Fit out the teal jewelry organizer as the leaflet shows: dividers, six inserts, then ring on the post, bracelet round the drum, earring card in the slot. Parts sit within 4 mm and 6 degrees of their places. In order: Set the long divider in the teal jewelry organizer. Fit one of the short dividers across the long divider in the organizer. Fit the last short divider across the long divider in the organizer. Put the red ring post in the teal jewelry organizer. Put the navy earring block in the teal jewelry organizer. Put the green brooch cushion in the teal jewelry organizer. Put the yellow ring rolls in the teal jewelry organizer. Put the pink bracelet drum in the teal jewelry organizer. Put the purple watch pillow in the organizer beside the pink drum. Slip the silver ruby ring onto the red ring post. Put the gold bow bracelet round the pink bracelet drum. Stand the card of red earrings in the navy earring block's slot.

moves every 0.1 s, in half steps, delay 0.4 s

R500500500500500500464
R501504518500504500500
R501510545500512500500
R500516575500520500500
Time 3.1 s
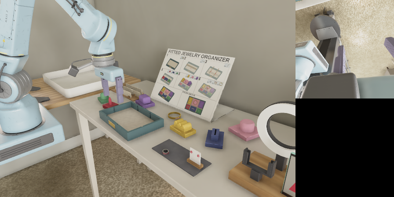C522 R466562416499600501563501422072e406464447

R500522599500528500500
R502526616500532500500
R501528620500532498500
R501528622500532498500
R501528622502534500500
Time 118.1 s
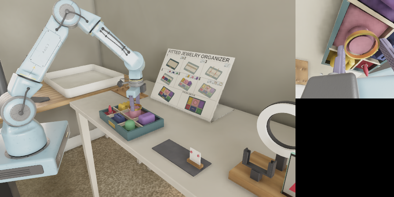C522 R483605492499600499470499404061e422501482

R500512500
R500512500
R500512500
R500510500
R500510500
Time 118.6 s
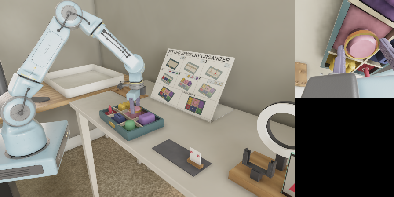C522 R483608492499600499470499404061e424502483

R500512500
R500512500
R500510500
hold
hold
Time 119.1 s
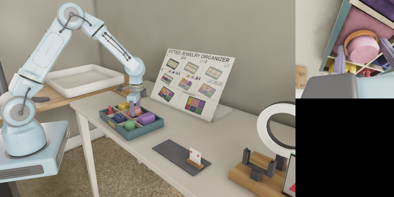C522 R483611492499600499470499404061e425504483

R498504501500500500510
R498504501500500500506
hold
R500500500
hold
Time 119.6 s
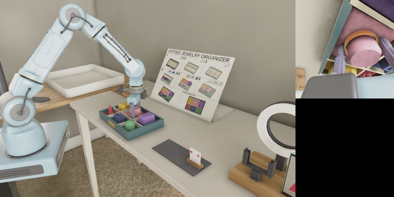C522 R483613492499600499470499405061e426504484

hold
R501498502
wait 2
R500496500
R500474500
R503448497
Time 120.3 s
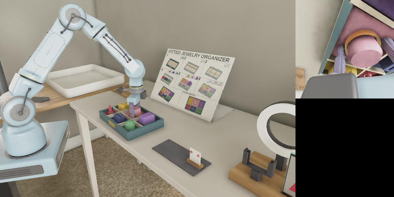C522 R483613492499600499470499405068e426504484

R513436478500504500500
R525442452500508500500
R538460426500514500500
R549478409500518500500
R556492398500520500500
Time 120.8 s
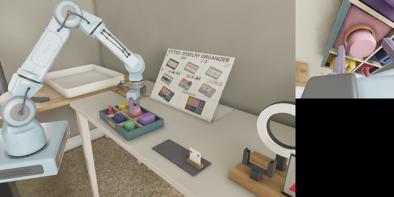C522 R484605492499600499470499405068e424502482

R557498395500520500460e543520467
R556502394500520500460e547524465
R556502394499520498460e549526460
R558500393499520498460e550528456
R556500394500520500471e551534453
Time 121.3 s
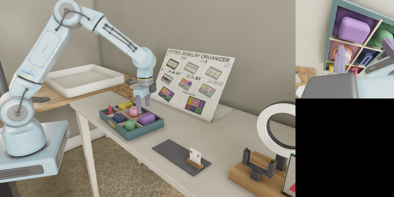C522 R496597469499600500456499410068e428500473

R556500392500520500500
R556500394499520498500
R556500398499518498500
R555502396500520500500
R553504401502520499500
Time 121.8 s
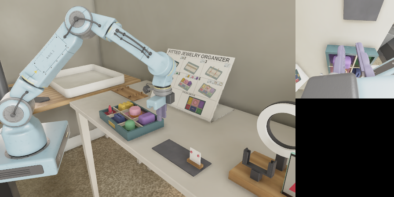C522 R512598440499600500439499420020e442508462

R548508412501516497500
R536512431499512498500
R524516455500508500500
R512512481500504500500
R504506494
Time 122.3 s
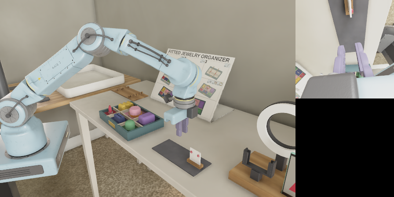C522 R526598415499600500427500432020e455522445

hold
hold
R508508486
R512520474499502498500
R510530475
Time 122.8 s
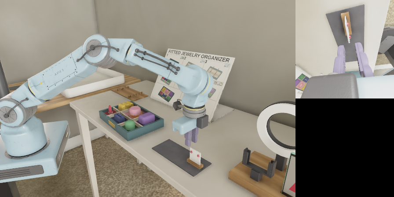C522 R532601404499600500423500437020e461531437

R505530490500500500500
R502528493
R498526494
R497514499
hold
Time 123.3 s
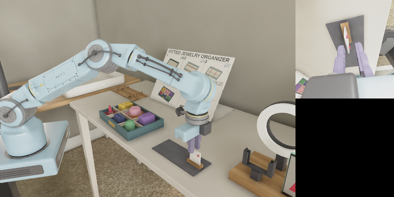C522 R534605400500600500422500437020e463534434

hold
R500500500500500500480
hold
hold
hold
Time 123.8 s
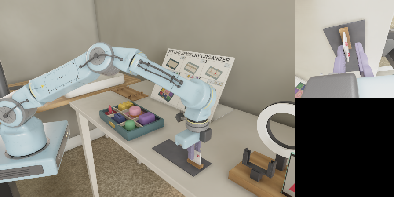C522 R534610399500600500422500437020e464537434

hold
hold
hold
hold
R500472500
